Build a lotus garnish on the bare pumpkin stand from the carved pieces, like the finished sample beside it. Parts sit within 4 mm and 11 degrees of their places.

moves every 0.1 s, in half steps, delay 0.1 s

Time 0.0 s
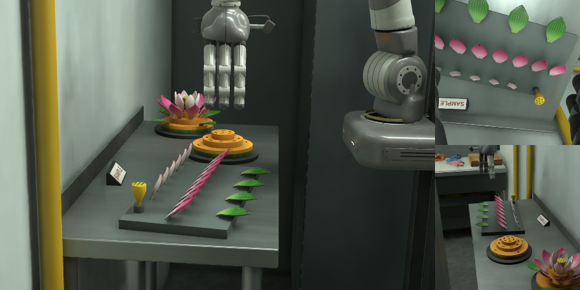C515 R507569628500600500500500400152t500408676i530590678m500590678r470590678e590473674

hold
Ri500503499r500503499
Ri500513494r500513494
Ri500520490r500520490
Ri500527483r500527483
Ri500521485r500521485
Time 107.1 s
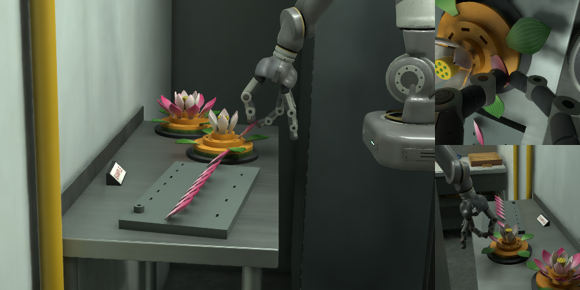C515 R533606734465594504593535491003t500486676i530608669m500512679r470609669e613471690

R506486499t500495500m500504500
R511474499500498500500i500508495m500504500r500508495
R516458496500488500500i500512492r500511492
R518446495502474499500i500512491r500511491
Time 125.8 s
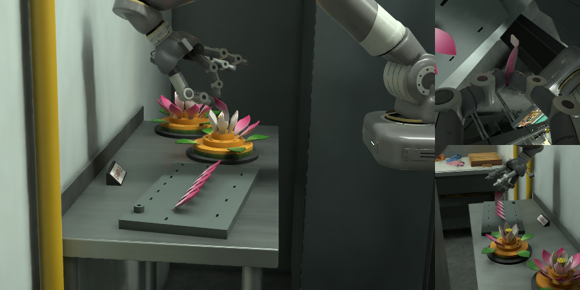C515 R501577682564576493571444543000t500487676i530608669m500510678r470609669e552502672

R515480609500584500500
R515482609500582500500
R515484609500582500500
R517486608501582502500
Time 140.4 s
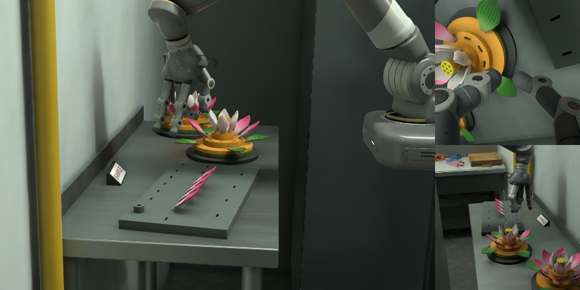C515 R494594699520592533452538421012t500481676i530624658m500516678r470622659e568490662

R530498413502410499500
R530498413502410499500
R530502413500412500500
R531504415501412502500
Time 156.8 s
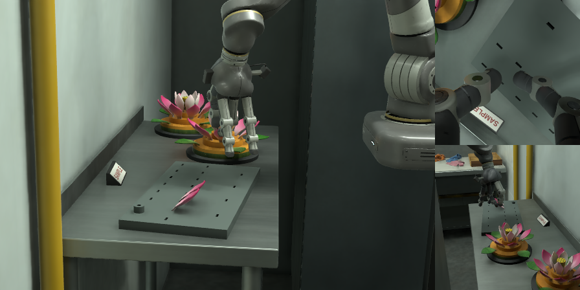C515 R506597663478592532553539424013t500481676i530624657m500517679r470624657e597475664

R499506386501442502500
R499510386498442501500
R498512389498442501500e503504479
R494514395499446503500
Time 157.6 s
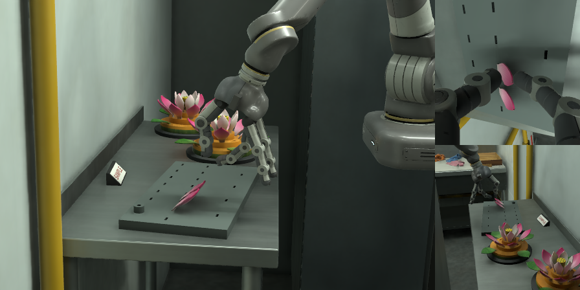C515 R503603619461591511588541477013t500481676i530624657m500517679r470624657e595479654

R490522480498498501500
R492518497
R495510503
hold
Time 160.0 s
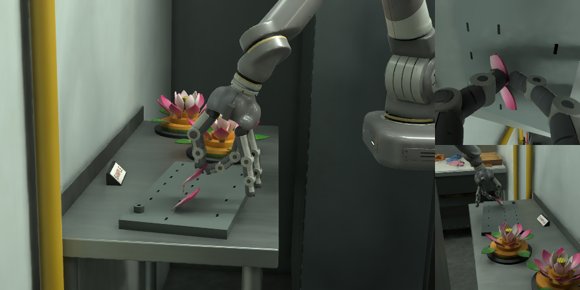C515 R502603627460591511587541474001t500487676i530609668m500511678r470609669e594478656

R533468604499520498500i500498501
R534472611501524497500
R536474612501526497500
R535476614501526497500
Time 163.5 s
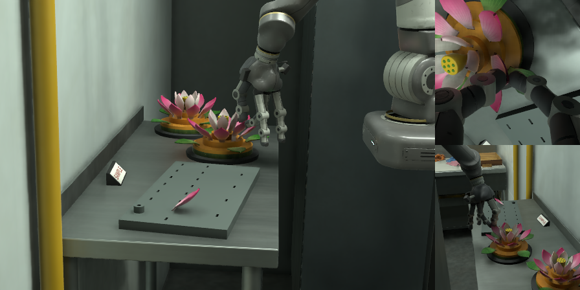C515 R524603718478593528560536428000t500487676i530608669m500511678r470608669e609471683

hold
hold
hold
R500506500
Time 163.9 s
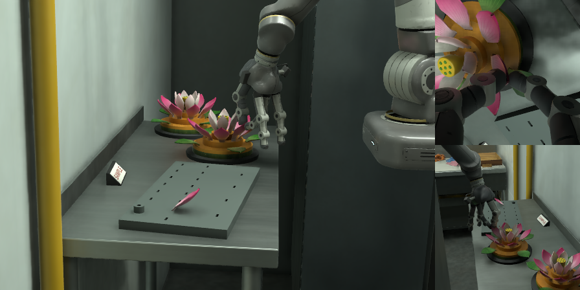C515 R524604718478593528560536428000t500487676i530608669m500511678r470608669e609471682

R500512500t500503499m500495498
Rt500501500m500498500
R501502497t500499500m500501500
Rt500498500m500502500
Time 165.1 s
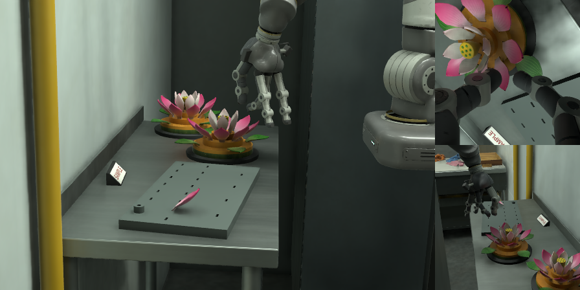C515 R521582716477593528560536428012t500481676i530624658m500516678r470623658e623470689

R460416518
R465430515502500499500i500502498
R472446512
R484462508
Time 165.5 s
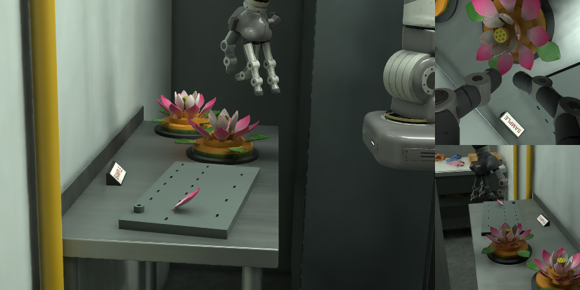C515 R515569719478593528560536429012t500481676i530622659m500516678r470624657e623470688

R496474504i500503497
R498486501
hold
hold
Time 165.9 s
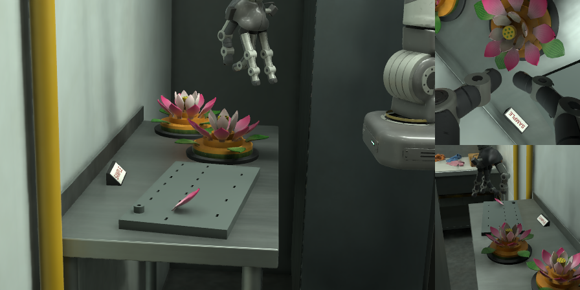C515 R514565719478593528560536429012t500481676i530622659m500516678r470624657e623470689

hold
Rm500501501
Rt500489504i500499501m500511504r500496504
Rt500466508i500488509m500534507r500485512
Rt500446504i500476515m500549505r500475517
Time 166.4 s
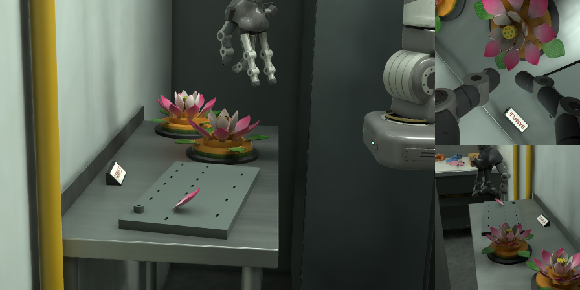C515 R514565719478593529560536429037t500470680i530619662m500530683r470620661e623470689

Rt500442497i500477514m500549499r500473516
Rt500457494i500481510m500538494r500480510
Rt500476494i500489505m500527493
Rt500485495
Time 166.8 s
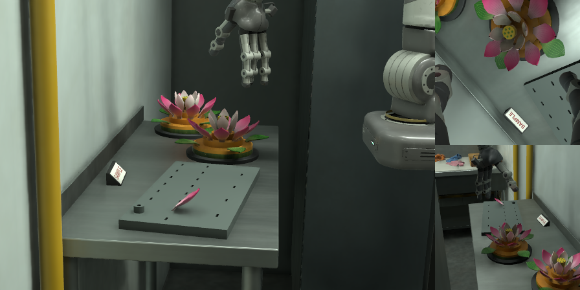C515 R514565719478593529560536429146t500414679i530593677m500583680r470592678e623470689

Rt500493497
Rt500501498i500495500m500497499r500495500
R502496499t500511499i500488500m500489500r500487500
R501494497t500510499i500489500m500489500
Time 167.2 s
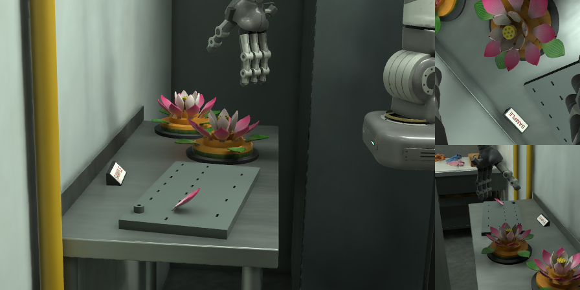C515 R514565719478593529560536429143t500416677i530582679m500582679r470581678e623470689

R499494489t500509499i500489499m500489499r500489499
R497496481t500508500i500489500m500489500r500489500
R496500475t500507500i500489500m500489500r500488500
R497502468500498500500t500507500i500488500m500488500r500488500
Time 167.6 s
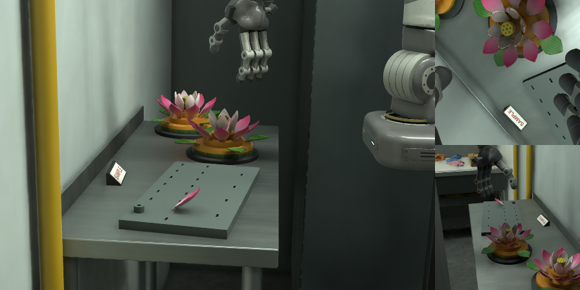C515 R514564716478593529560536429122t500424676i530570678m500570678r470569678e623470689

R497506463t500507499i500489500m500489500r500488500
R497508459500496500500t500508499i500489500m500488500r500488500
R494510454500494500500t500508500i500488500m500488500r500488500
R494510449500492500500t500509500i500488500m500488500r500488500
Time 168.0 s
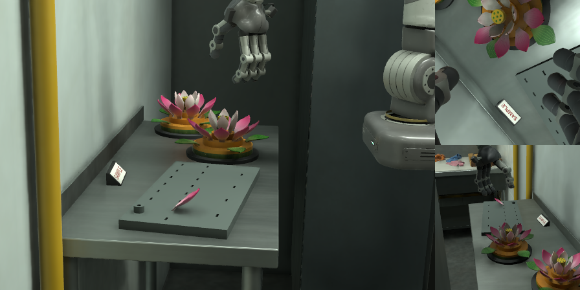C515 R513566707477593528562536431099t500432676i530556678m500555678r470554678e623470688

R494514445500492500500t500510500i500488500m500488500r500488500
R494516440501490502500t500511500i500488500m500488500r500488500
R493516438501490502500t500511500i500488500m500488500r500488500
R495516437498490501500t500511500i500488500m500488500r500488500
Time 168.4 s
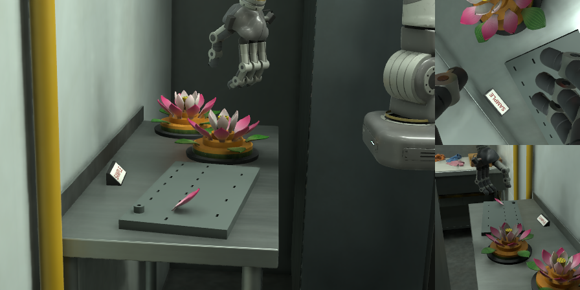C515 R511570692474593527567538436070t500445676i530539678m500539678r470538678e621470686

R494518440498488501500t500511500i500488500m500488500r500488500
R494518440501488502500t500512500i500488500m500488500r500488500
R494518440501488502500t500512500i500488500m500488500r500488500
R494518440500490500500t500512500i500487500m500487500r500488500
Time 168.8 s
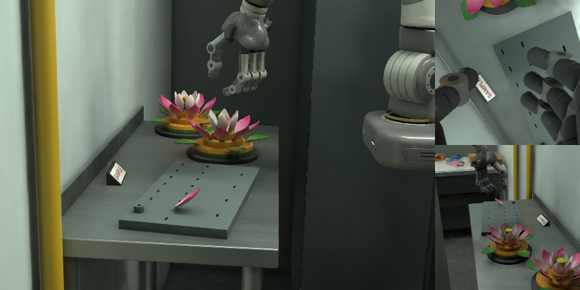C515 R510573680471592525572538442046t500457676i530526678m500526678r470525678e618470684

R494518440498490501500t500512500i500494500m500494500r500495500
R494518440499488503500t500513500i500494500m500495500r500495500
R494520440501488502500t500513500
R494520440501488502500t500513500
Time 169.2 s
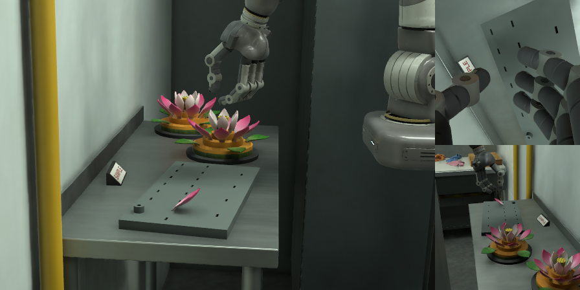C515 R509577666468592523576539448024t500471676i530518678m500518678r470518678e614470680

R494520440498490501500t500502499i500498499m500498499r500498499
R494520440498490501500t500502498i500498499m500498499r500498499
R493520441501488502500t500502500i500500499m500499500r500499500
R493520441501488502500t500505499i500499500m500499500r500499500
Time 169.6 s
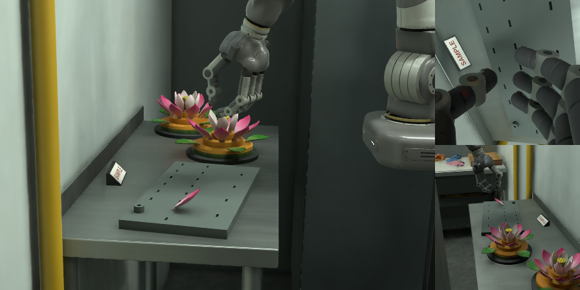C515 R507583651465591521580540456016t500477675i530516677m500516678r470516678e610471675

R495520442499488503500
R495522442499490503500
R493522443498490501500e483508466
R493522441500488500500t500501500
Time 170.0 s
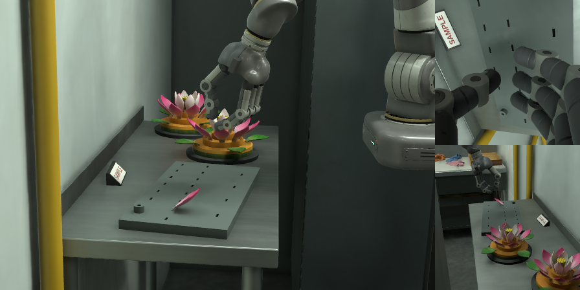C515 R506588638463591517583541462012t500480675i530515678m500516678r470515678e605473668

R494522440501488502500t500498501i500501500m500501500r500501500
R493522443499490503500t500501500i500500499m500499500r500499500
R493522443499488503500i500500499
R493524443499488503500i500499500r500499500
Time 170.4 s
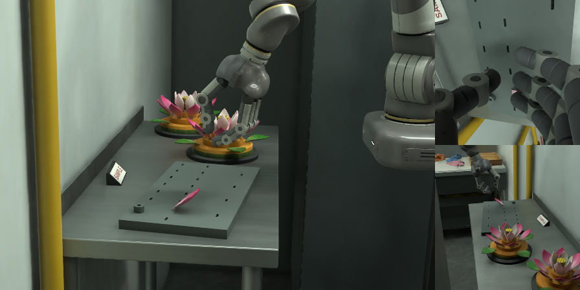C515 R504592627460591515585542469012t500480675i530515677m500515678r470515678e601475661

R493524443498490501500i500500501
R494524445500490500500
R495522451500492500500t500500501i500502500m500502500r500502500
R494520454499492503500i500502500
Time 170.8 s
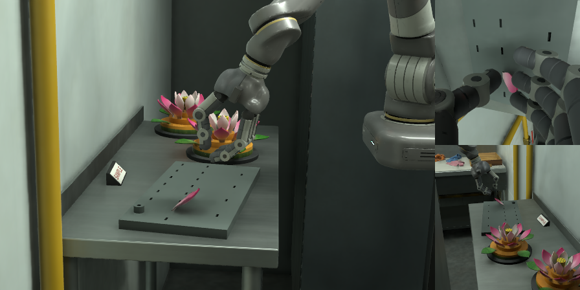C515 R503598613459590512587543475012t500481675i530516678m500516678r470516678e596478654

R494520458
R494520462500496500500
R493518468
R493518472498498501500
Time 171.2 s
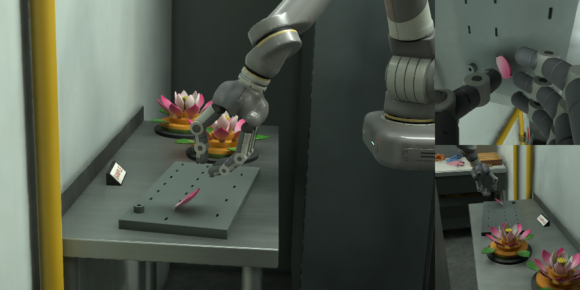C515 R501602606458590511587543478013t500481676i530517678m500517678r470517678e593482648

R494518479
R494516488
R494516496
R494514501
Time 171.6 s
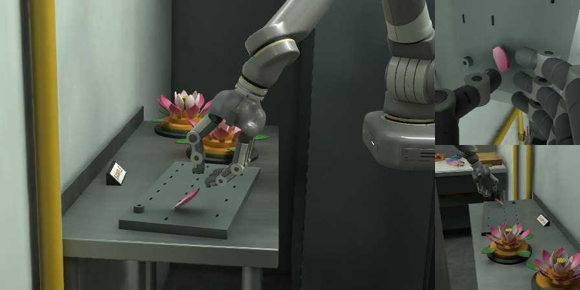C515 R500606602458590511587543478013t500481676i530517678m500517678r470517678e591484645

R496508500
R498506501
hold
hold
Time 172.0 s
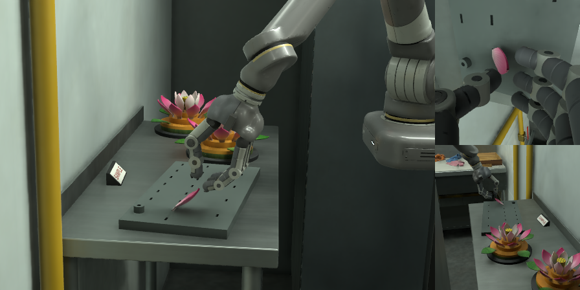C515 R499607602458590510587543478013t500481676i530517678m500517678r470517678e590485644

hold
hold
R492510502
R486520503
R486526503
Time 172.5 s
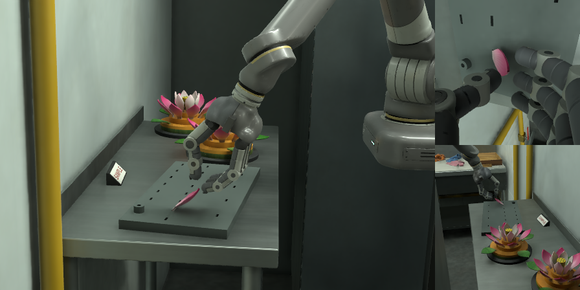C515 R497610603458590511587543478013t500481676i530517678m500517678r470517678e588486643

R487526502t500504500i500497500m500496500r500497500
R490520503t500505500i500496500m500495500r500496500
R494512501t500505500i500496500r500496500
R498506501t500505500i500496500m500495500r500496500
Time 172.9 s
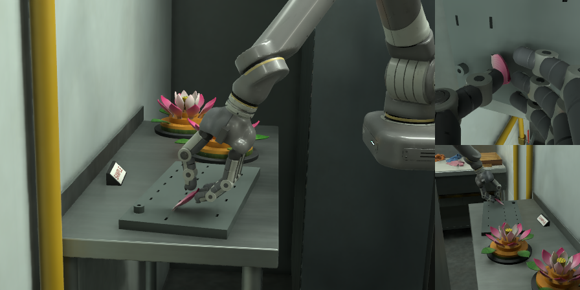C515 R496614603458590510587543478005t500485676i530514678m500513678r470513678e586488641

Rt500505500i500496500m500495500r500496500
Rt500500501i500496500m500499500r500496500
Rt500499499i500495500m500500499r500496500
Rt500503499i500500499m500497499r500501500
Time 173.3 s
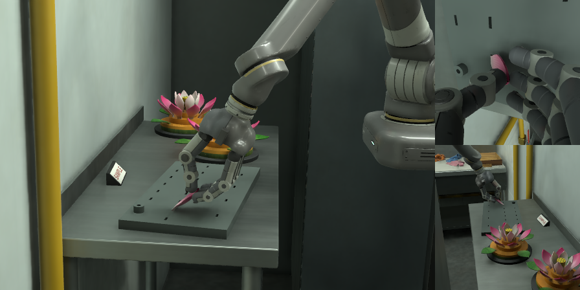C515 R496614603458590510587543478003t500486676i530508678m500512678r470508678e585488641

R500498500t500505498m500496499r500501500
R500486500
R499472503
R499456512500502500500
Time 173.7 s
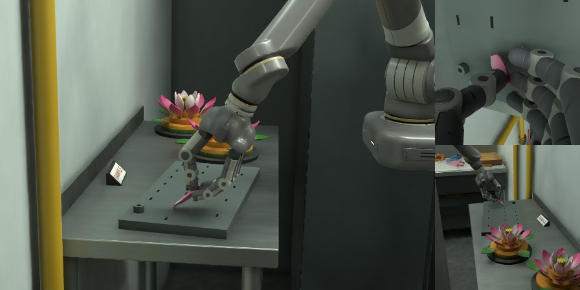C515 R496611603458590510587543478001t500487676i530510677m500512679r470510678e586487642

R497444526500506500500
R495440556500518500500t500503499
R493444584499534498500e523478529
R492452596499554498500e515488517
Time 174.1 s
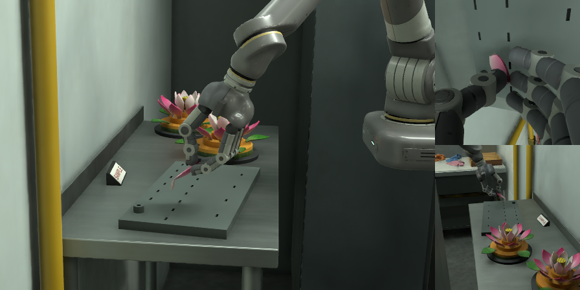C515 R494597618461590518581543461001t500488676i530510677m500512679r470510678e591482650

R491456597502570499500
R489462598502578499500
R489466598502580499500
R488468600501582497500
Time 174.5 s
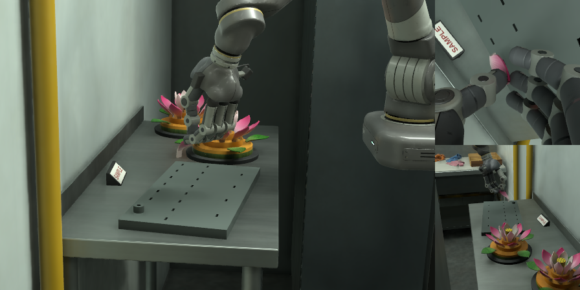C515 R493590637475591534552542426001t500488676i530510677m500512679r470510678e590482651

R488470600499582498500
R488472600500582500500
R490474604502582499500
R488476605502582499500
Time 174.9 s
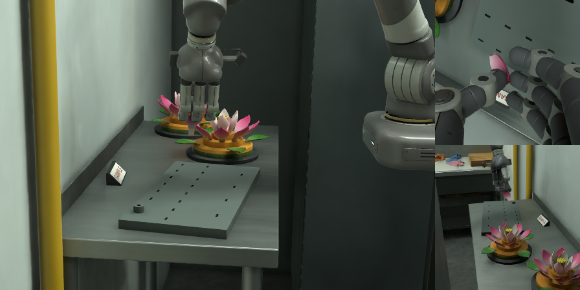C515 R491583663503591541492541409001t500488676i530510677m500512679r470510678e581485652

R488478605500582500500e444530504
R488480605500580500500
R491482606500580500500
R492484607500580500500
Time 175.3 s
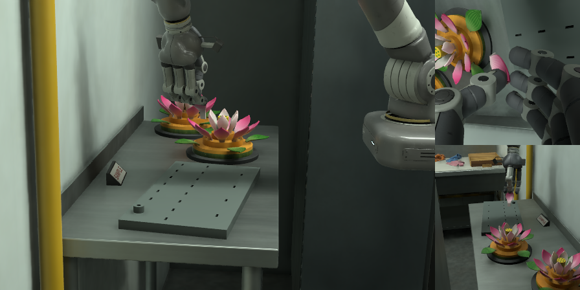C515 R490579683524591533445541427001t500488676i530510677m500512679r470510678e569492655

R493484609500580500500
R493486609500580500500
R493490609500580500500
R495492610500578500500
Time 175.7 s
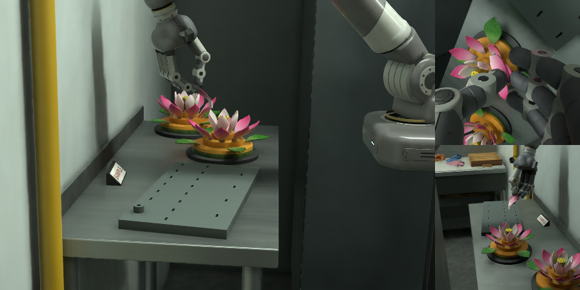C515 R488576706539591513413541473001t500488676i530510677m500512679r470510678e555500667

R497494609498578501500e449542577
R499498608499580503500e457542583
R500504610501580502500e464542592
R501510609500578500500e474544594
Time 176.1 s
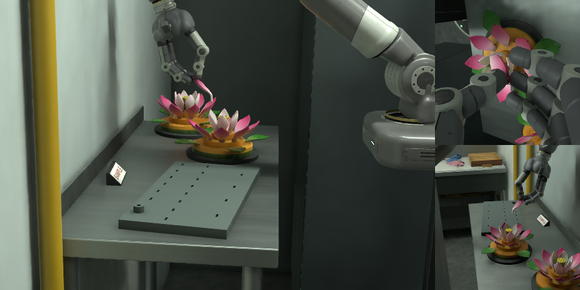C515 R487575730538592488413540528001t500488676i530510677m500512679r470510678e545510686

R503516608501576502500e481542590
R507532606501566502500e486544583
R510550596501552502500e488544569
R515568560501532502500e488530529
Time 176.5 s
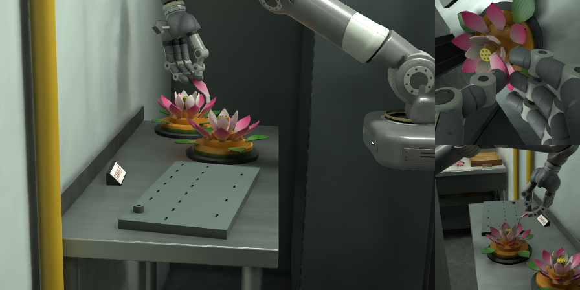C515 R489584755527592470440540569001t500488676i530510677m500512679r470510678e541520705

R520576521501516502500e487516487
R519566493e486506464
R516554483
R511536486
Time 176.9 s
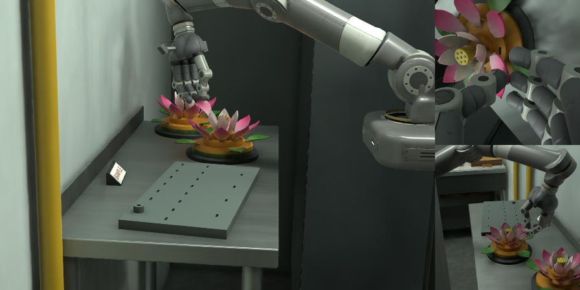C515 R492597754525592469443540572001t500488676i530510677m500512679r470510678e539523701

R506522490
R503510496
R502504499
hold
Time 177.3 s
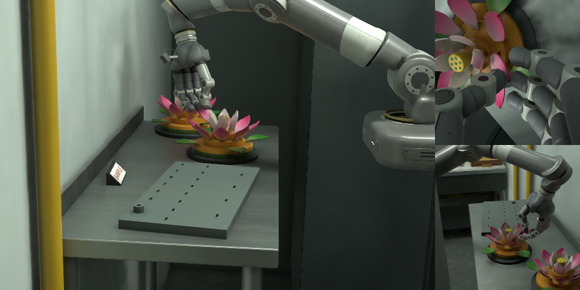C515 R493600753525592470442539572001t500488676i530510677m500512679r470510678e538523698

hold
R500502500505500502500
R502504499509502504500
R501504497506502504500
R500504500
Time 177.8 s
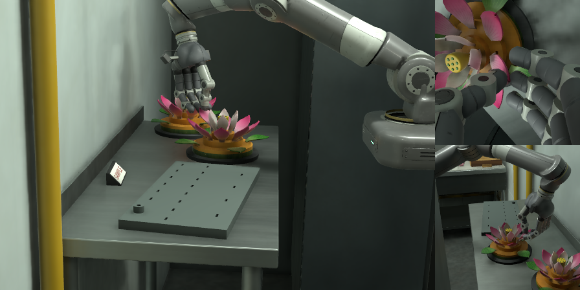C515 R493601753523594473442535574001t500488676i530510677m500512679r470510678e538522695

R501506502
R500508500
R499512498m500495498
R500516500
